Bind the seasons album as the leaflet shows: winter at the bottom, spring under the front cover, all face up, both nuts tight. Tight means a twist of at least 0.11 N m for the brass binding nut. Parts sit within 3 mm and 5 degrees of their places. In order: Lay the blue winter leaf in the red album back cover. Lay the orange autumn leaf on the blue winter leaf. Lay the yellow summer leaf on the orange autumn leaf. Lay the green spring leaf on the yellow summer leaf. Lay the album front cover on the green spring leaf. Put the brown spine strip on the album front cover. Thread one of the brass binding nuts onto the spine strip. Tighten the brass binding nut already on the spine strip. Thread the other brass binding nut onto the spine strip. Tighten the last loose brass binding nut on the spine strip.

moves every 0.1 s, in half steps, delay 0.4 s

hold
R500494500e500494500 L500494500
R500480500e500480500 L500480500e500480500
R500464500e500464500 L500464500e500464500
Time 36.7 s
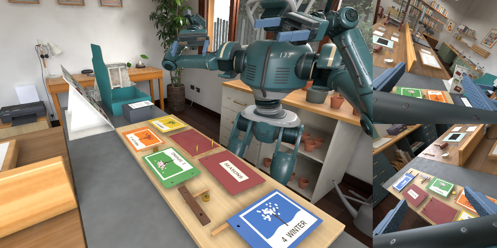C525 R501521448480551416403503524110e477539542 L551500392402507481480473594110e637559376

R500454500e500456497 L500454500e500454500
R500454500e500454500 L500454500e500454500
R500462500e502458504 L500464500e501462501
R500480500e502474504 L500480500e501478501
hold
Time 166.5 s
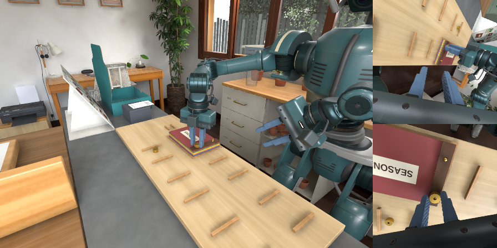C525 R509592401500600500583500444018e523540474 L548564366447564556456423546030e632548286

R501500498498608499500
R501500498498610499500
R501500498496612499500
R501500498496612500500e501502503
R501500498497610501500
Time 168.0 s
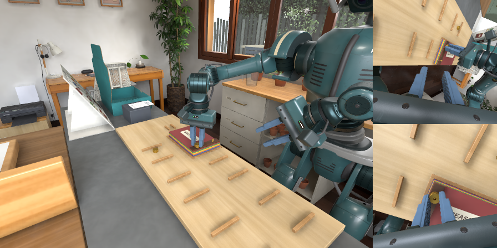C525 R509593401500600500417500555017e525547473 L548564366447564556456423546030e632548286

R501500498498610499500
R501500498496612499500
R501500498496610499500
R501500498498610499500
R501500498498610499500
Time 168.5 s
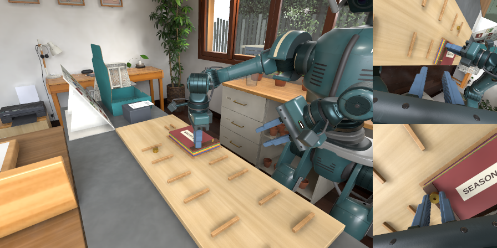C525 R509593401500600501503499600017e526550472 L548564366447564556456423546030e632548286

R501500498498610499500
R501500498498604499500
R501500498498566499500
R500500500500524500500
hold
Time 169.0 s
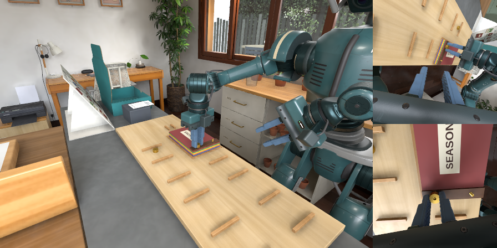C525 R509593401500600500586500551017e527554471 L548564366447564556456423546030e632548286

hold
R501500498500454500511
R501500498500408500500
R499500502501392503500
R499500502501392503500
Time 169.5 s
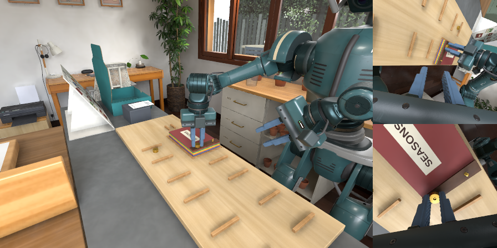C525 R509593401500600500599500513017e527556471 L548564366447564556456423546030e632548286

R500500500502390501500
R500500500502388501500
R500500500502388501500
R500500500502390501500
R500500500500390500500
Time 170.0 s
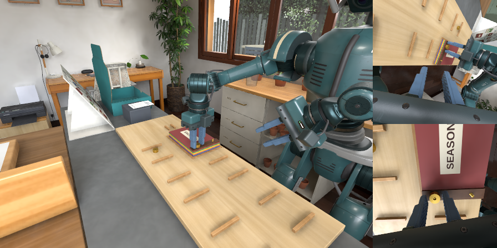C525 R509593401499600500566500575028e526553472 L548564366447564556456423546030e632548286

R500500500500390500500
R500500500502390501500
R500500500502390501500
R499500502502390501500
R499500502500390500500
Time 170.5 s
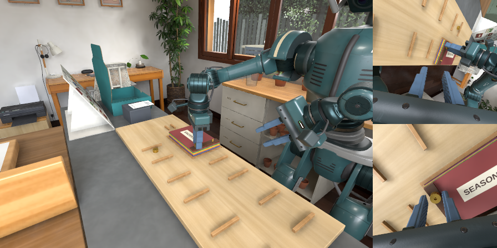C525 R509593401500600500460500592028e525548473 L548564366447564556456423546030e632548286

R500498500500390500500
R500500500502390501500
R500500500502392501500
R500500500500390500500
R500500500500390500500
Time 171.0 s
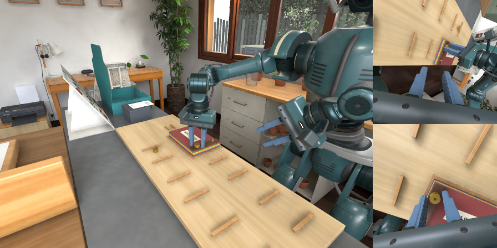C525 R509593401500600500401500514028e524545474 L548564366447564556456423546030e632548286

R500500500502390501500
R500498500502390501500
R500500500502388501500
R500500500500390500500
R500500500500390500500
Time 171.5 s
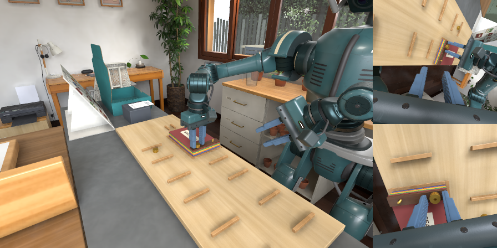C525 R509593401500600500428500431028e524544474 L548564366447564556456423546030e632548286

R500500500502390501500
R500500500502390501500
R500500500502390501500
R500500500502396501500
R500500500500434500500
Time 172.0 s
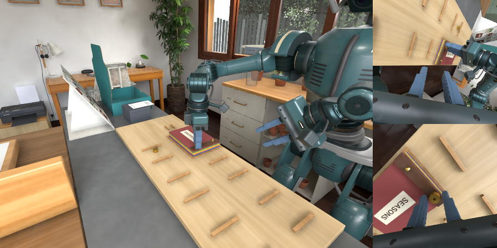C525 R509593401500600500521500402028e523542474 L548564366447564556456423546030e632548286

R500500500500476500500
R500500500500496500500
R500500500
hold
R500500500500508500471
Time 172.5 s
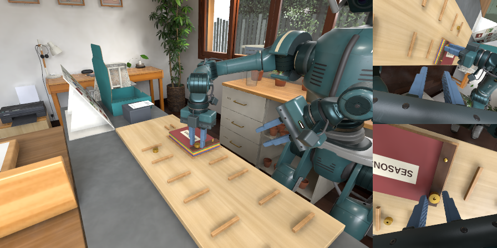C525 R509592401500600500589500454028e523540474 L548564366447564556456423546030e632548286

R500500500500546500500
R500500500500586500500
R500500500498606499500
R500500500498610499500
R500500500498610499500
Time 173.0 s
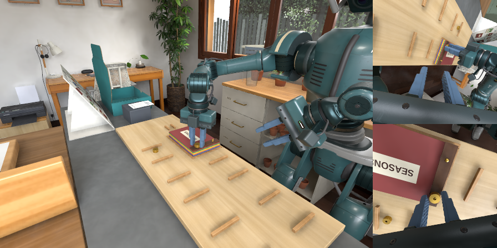C525 R509592401500600500583500444018e523540474 L548564366447564556456423546030e632548286

R500500500498610499500e501500503
R500500500498612499500
R501500498498612499500
R501500498498612499500
R501500498498608499500
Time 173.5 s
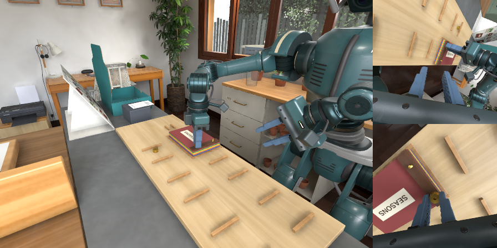C525 R509592401500600500498500400017e523542474 L548564366447564556456423546030e632548286

R501500498497610501500
R501500498497612501500
R501500498496612500500
R501500498498610499500
R501500498498610499500
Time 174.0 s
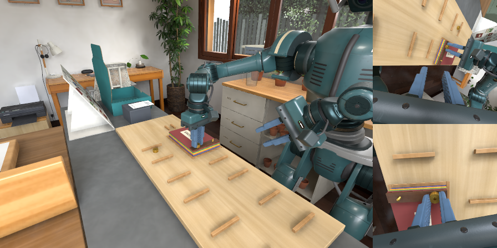C525 R509593401500600501414500449017e524544474 L548564366447564556456423546030e632548286

R501500498498608499500
R501500498498610499500
R501500498498612499500
R501500498498610499500
R501500498498610499500
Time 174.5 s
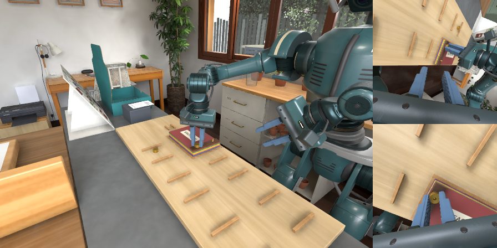C525 R509593401500600500407500537017e524546473 L548564366447564556456423546030e632548286

R501500498498612499500
R501500498498610499500
R501500498498610499500
R501500498497610501500
R501500498497610501500
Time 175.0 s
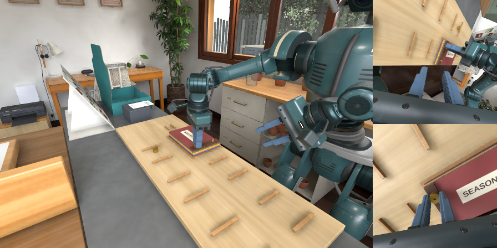C525 R509593401500600501483499598017e525549473 L548564366447564556456423546030e632548286

R501500498496610499500
R501500498496612499500
R501500498498602499500
R501500498498564499500
R501500498498526499500
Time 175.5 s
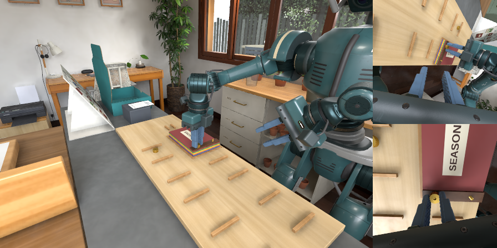C525 R509593401500600501575500567017e526553472 L548564366447564556456423546030e632548286

hold
hold
R501500498500454500511
R501500498502408501500
R499500502502390501500
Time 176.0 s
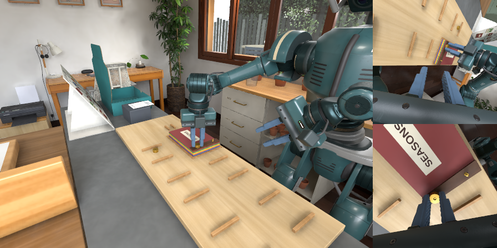C525 R509593401500600500599500512017e527556471 L548564366447564556456423546030e632548286

R499500502500390500500
R499500502500388500500
R500500500501390503500
R500500500501390503500
R500500500502390501500
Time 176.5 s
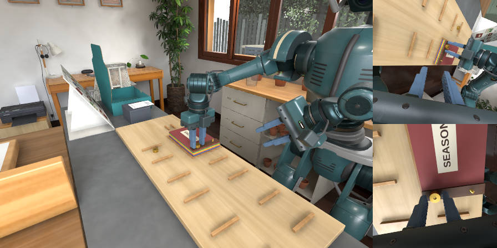C525 R509593401500600500573500568028e527553471 L548564365447564556456423546030e632548286

R500500500500390500500
R500500500500390500500
R500498500502388501500
R500500500502390501500
R500500500502390501500
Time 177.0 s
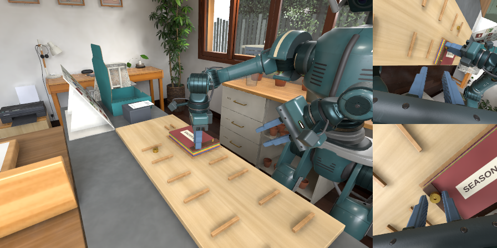C525 R509593401500600500480500598028e525550473 L548564366447564556456423546030e632548286

R499500502502390501500
R499500502500390500500
R500500500500390500500
R501500498502390501500
R500500500502388501500
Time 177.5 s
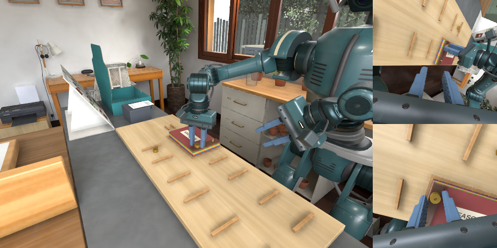C525 R509593401500600500403500525028e524546473 L548564366447564556456423546030e632548286

R500500500500390500500
R500500500500392500500
R500498500502390501500
R500498500502390501500
R500500500502390501500
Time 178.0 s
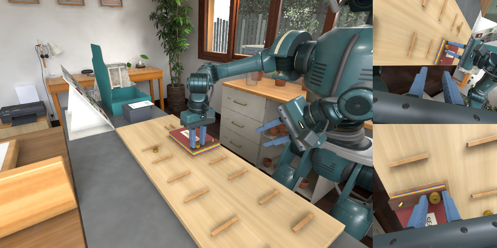C525 R509593401500600500421500438028e524544474 L548564365447564556456423546030e632548286

R500500500502390501500
R500500500502390501500
R500500500500390500500
R500500500500390500500
R500500500502396501500
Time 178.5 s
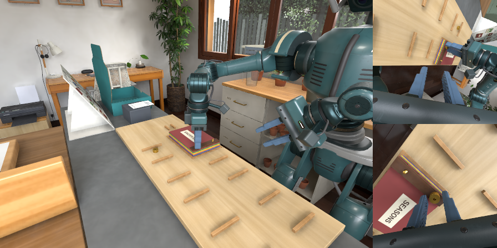C525 R509592401500600500521500402028e523541474 L548564366447564556456423546030e632548286

R500500500502434501500
R500500500500474500500
hold
hold
R500500500500546500471
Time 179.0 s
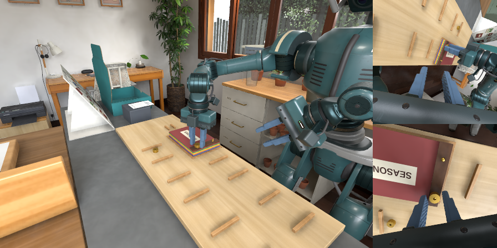C525 R509592401500600500589500454028e523540474 L548564366447564556456423546030e632548286

R500500500500592500500
R500500500498610499500
R500500500498610499500
R500500500498610499500e500500500
R500500500498610499500
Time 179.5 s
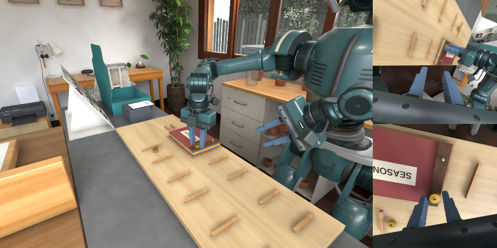C525 R509592401500600500578500437024e523540475 L548564366447564556456423546030e632548286

R500500500498612499500
R500500500498612499500
R500500500498610499500
R500500500498610499500
R500500500498610499500
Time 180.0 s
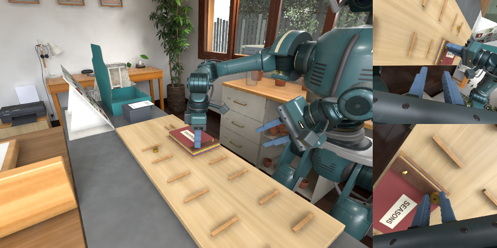C525 R509593401500600500488500401018e523541474 L548564365447564556456423546030e632548286

R500500500498610499500
R500500500500612500500
R502500501500612500500
R502500501498610499500
R500500500498610499500
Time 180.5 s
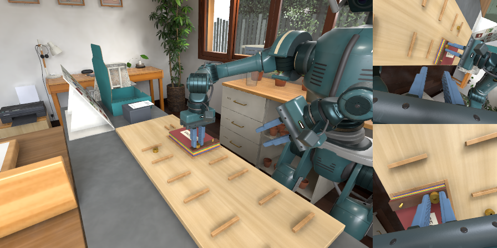C525 R509593401500600500406500467018e524544474 L548564366447564556456423546030e632548286

R501500498498610499500
R501500498498612499500
R501500498498610499500
R500500500498610499500
R500500500498610499500
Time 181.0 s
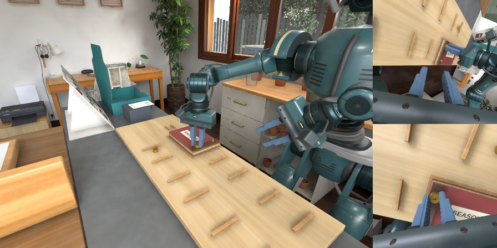C525 R509593401500600500423500563017e525547474 L548564366447564556456423546030e632548286

R501500498498612499500
R501500498498610499500
R501500498496610499500
R501500498496610499500
R500500500498612499500
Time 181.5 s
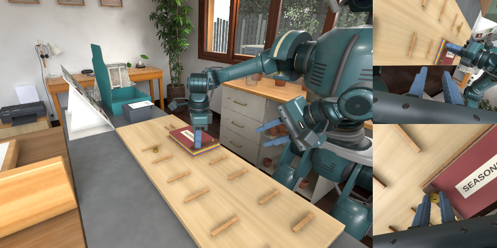C525 R509593401499600500513500599017e526550473 L548564366447564556456423546030e632548286

R501500498498610499500
R501500498498604499500
R503500499498564499500
R503500499498524499500
hold
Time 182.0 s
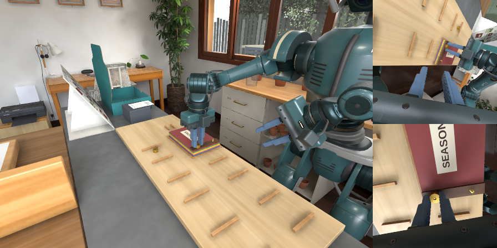C525 R509593401500600500587500550017e527553472 L548564366447564556456423546030e632548286

hold
R502500501500454500511
R502500501502410501500
R500500500502390501500
R498500499502388501500
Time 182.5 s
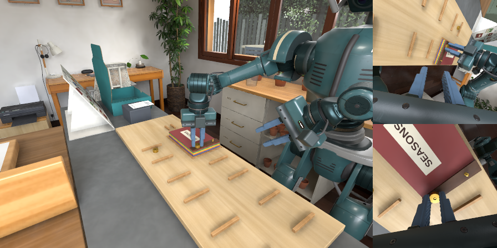C525 R509593401499600500599501513017e527555471 L548564366447564556456423546030e632548286

R500500500502390501500
R500500500502390501500
R500500500502390501500
R499500502500390500500
R500500500500390500500
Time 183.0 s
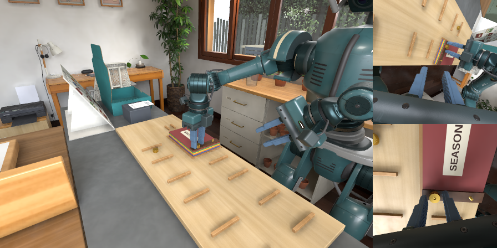C525 R509593401500600500549500587028e526552472 L548564366447564556456423546030e632548286

R500500500502388501500
R500500500502388501500
R500500500500390500500
R500498500500392500500
R500500500502390501500
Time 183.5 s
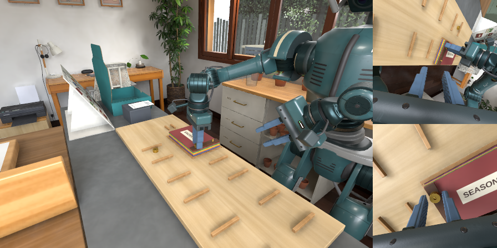C525 R509593401500600500461500592028e525549473 L548564366447564556456423546030e632548286

R500500500502388501500
R500500500502390501500
R500500500500392500500
R500500500500390500500
R500500500502388501500
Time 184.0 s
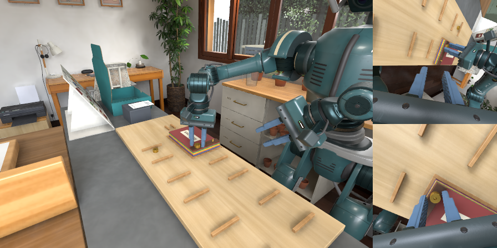C525 R509593401500600500400500504028e524545474 L548564366447564556456423546030e632548286

R500500500502390501500
R500498500500390500500
R499500502500390500500
R500500500502388501500
R500500500502390501500
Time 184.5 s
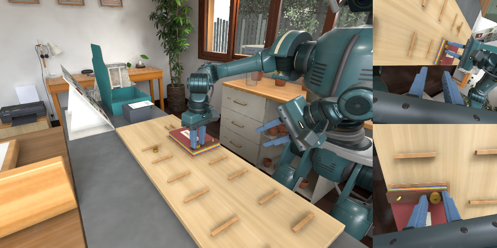C525 R509593401500600500444500417028e524543474 L548564366447564556456423546030e632548286

R500500500502392501500
R499500502502390501500
R500500500500388500500
R500500500500396500500
R500500500500434500500
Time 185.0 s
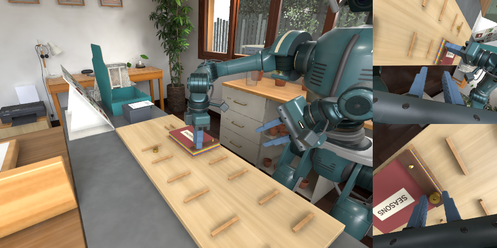C525 R509593401500600500540500408028e523541474 L548564365447564556456423546030e632548286

hold
R500500500
R500500500502500501500
hold
R500500500500500500500
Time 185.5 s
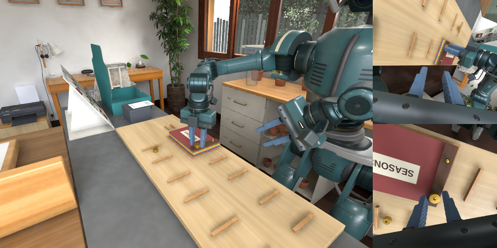C525 R509593401500600500590500456028e523540475 L548564366447564556456423546030e632548286

R500500500500508500471
R500500500498546499500
R500500500498586499500
R500500500498606499500
R500500500498610499500e500500500
